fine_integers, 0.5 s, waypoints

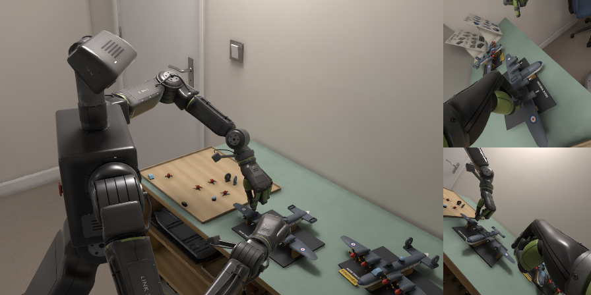R 440 -135 159, 45 47 -76, 55 53 65, 0, tips 21 44 80, 18 48 124, 6 44 74, -10 40 66, -22 38 59. L 492 123 84, 1 -1 -100, -35 94 -2, 0, tips 13 -38 124, 18 -49 125, 6 -43 73, -10 -40 65, -22 -39 58. Base. Camera -28 -1123 969, 28 85 -45, 95 -31 1
44000,-13521,15855,10528,25233,9357,0,2075,4416,8040,1769,4753,12449,594,4384,7431,-973,4004,6637,-2240,3838,5928,49156,12280,8359,-5502,30899,-235,0,1344,-3824,12444,1790,-4944,12504,649,-4340,7278,-974,-3987,6464,-2154,-3885,5832,0,0,0

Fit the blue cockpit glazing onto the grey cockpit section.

44010,-13570,15847,10529,25232,9363,0,2073,4429,8046,1709,4740,12459,612,4389,7508,-973,4004,6627,-2238,3839,5920,49112,12343,9935,-5500,30896,-234,1527,1464,-2631,12430,1650,-6773,12680,650,-4345,7339,-983,-3979,6546,-2154,-3885,5932,1,-15,-1
